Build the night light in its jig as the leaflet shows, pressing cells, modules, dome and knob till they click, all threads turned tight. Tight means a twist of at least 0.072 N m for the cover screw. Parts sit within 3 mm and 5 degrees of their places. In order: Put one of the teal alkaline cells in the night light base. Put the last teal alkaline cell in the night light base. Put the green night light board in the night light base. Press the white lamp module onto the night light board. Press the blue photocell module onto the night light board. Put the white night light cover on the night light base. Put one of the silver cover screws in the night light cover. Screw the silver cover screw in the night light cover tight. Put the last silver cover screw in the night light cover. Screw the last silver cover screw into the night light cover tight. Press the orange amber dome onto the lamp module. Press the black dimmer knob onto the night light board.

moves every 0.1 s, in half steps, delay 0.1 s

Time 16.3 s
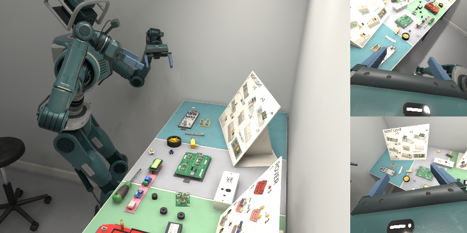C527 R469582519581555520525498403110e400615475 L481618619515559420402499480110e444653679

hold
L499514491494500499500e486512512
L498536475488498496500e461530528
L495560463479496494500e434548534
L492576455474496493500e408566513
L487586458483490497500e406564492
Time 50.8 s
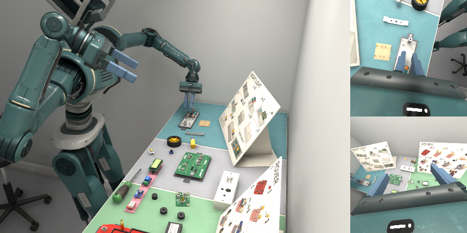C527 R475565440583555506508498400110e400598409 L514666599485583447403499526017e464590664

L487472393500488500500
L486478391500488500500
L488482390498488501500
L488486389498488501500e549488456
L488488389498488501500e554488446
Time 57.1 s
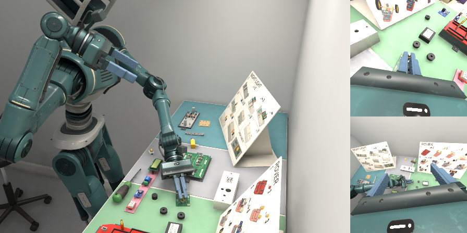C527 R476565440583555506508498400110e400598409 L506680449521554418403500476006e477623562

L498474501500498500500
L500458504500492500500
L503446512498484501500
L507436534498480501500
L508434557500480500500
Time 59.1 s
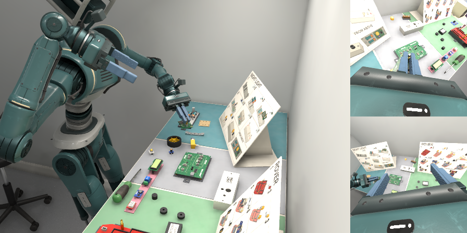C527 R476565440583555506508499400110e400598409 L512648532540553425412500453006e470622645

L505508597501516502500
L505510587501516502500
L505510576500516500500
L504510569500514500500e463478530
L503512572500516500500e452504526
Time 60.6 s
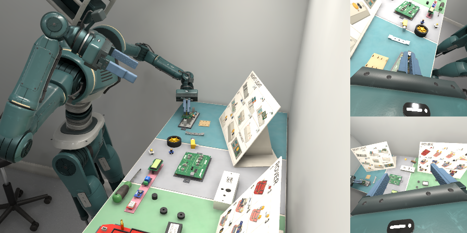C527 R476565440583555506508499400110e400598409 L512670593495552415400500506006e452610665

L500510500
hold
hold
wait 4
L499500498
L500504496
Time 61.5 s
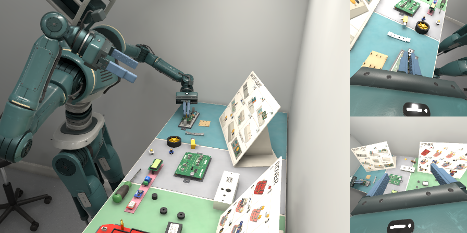C527 R475565440583555506508498400110e400598409 L512673593495553415400501506006e452611664

L502506495
L502508495501502502500
L500508496
L500508496
L499510498
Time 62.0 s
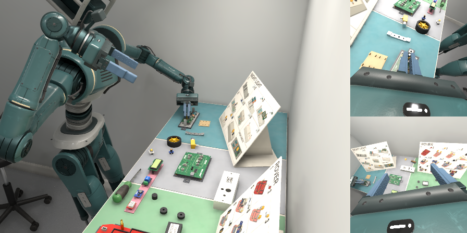C527 R476565440583555506508498400110e400598409 L513675591494553416400500507006e453612663

L500510500
L498514501
L500500500
hold
hold
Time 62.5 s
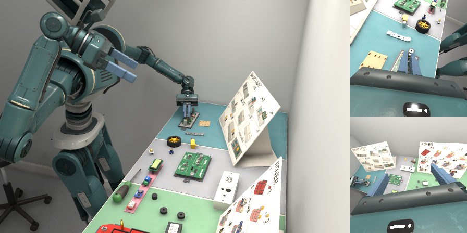C527 R475565440583555506508498400110e400598409 L513675591494553416400500507007e454613663

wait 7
L502498499
L500496500
L501498502501498497500
hold
L500504500
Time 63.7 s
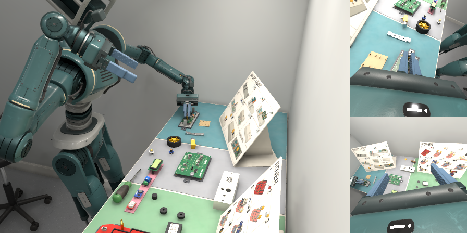C527 R476565440583555506508498400110e400598409 L513675591495554416400500506007e453613663

L500504500
hold
L501502502
L498502501
hold
hold
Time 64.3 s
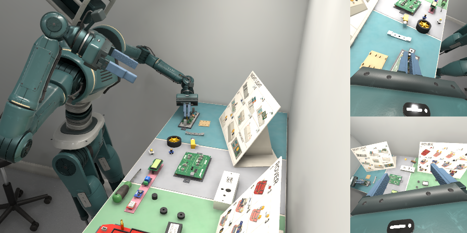C527 R475565440583555506508498400110e400598409 L513675592495554416400501506007e453613663

L499500498
hold
L501500497
hold
L502502499
L503502501
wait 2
L500504500
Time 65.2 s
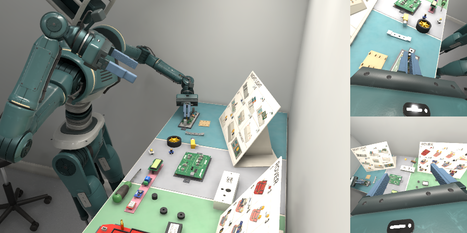C527 R475565440583555506508498400110e400598409 L513676591495554416400501507007e453613663

L500508500
L500510500
L500510500
L498512501
L500500500500500500500
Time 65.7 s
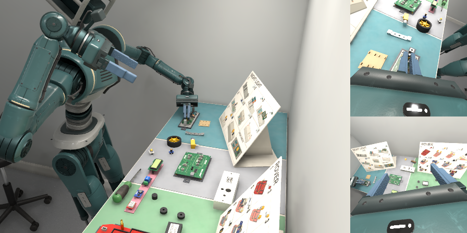C527 R475565440583555506508498400110e400598409 L513676592495553415400501506007e453614663

L500500500503500501500
hold
hold
hold
hold
L500502500500500500522
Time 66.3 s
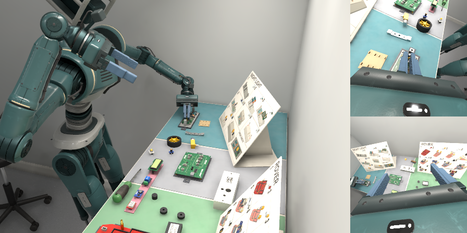C527 R475565440583555506508499400110e400598409 L513676591495554416400500506006e453613663

hold
hold
hold
L500496500
L500486500
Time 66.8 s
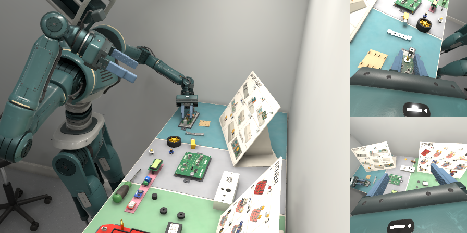C527 R475565440583555506508498400110e400598409 L513677591495554416400500506028e453613663

L499472498
L493460488
L483454473
L467460451502498499500
L455470430503496501500
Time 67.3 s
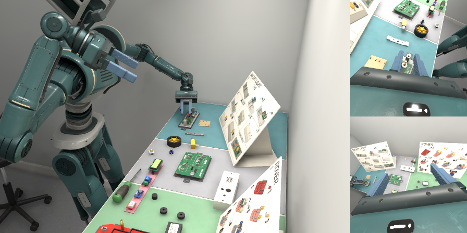C527 R476565440583555506508498400110e400598409 L511669589495554416400500506028e452610665

L447480416503494501500
L446486414503492501500
L445494412503490501500
L445498412504490500500
L445500412504492500500
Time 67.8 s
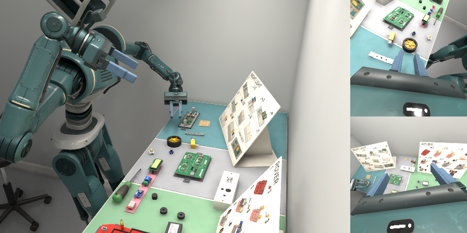C527 R475565440583555506508498400110e400598409 L498664567500556417400500500028e451608666

L445502412503492501500
L446506414503492501500
L447510416504492500500
L447516416504490500500
L450518419503490501500
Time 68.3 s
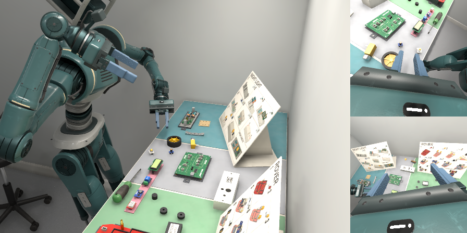C527 R476565440583555506508498400110e400598409 L483665544506559420400500493028e459616658

L459522430503488501500
L469528445504490499500
L480532465504492499500
L488530481503494501500
L497524493
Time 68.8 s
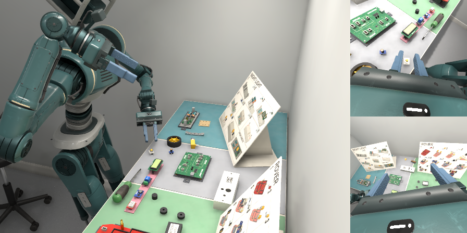C527 R475565440583555506508498400110e400598409 L473671527513561422401500484028e456636644

L501518497500498500500
L500510500
hold
L501502502
hold
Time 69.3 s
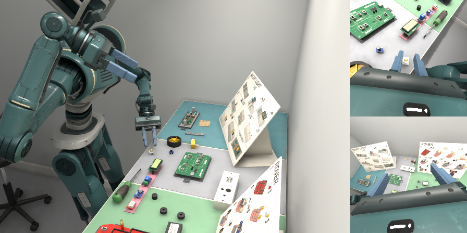C527 R475565440583555506508498400110e400598409 L473675526514561422402500482028e454639642

hold
hold
hold
L502508499502508499500
L506518498502516499500
L504522499500518500500e540474497
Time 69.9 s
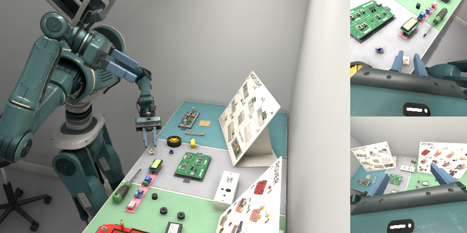C527 R475565440583555506508498400110e400598409 L473676526511562422401500486028e455638642

L500520500500518500500
L498514501
L500510500500504500500
hold
L500502500
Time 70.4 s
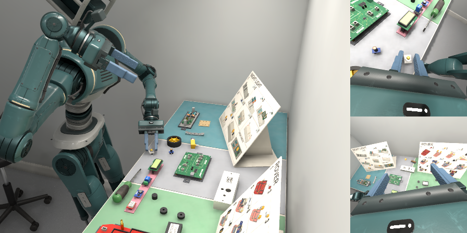C527 R475565440583555506508498400110e400598409 L473680526503562422400500496028e462634642

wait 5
L500500500500500500472
hold
hold
hold
hold
